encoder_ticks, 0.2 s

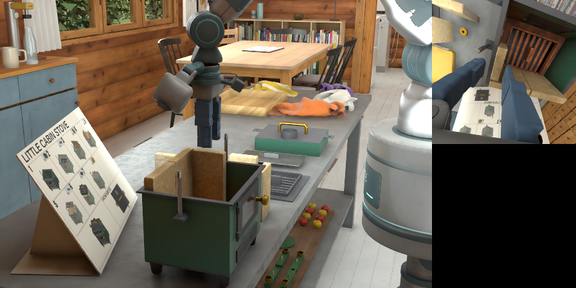R joints -13 33 102 0 44 30, 568 121 242, 0 0 -100, 29 96 0, 36. Torso joints 241. Base. Camera 479 1291 590, 5 -96 -29, -100 -5 0
1903,2424,3210,2045,2554,2390,36,241,0,0,2048

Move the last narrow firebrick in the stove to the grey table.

1903,2427,3212,2047,2547,2389,36,241,0,0,2048
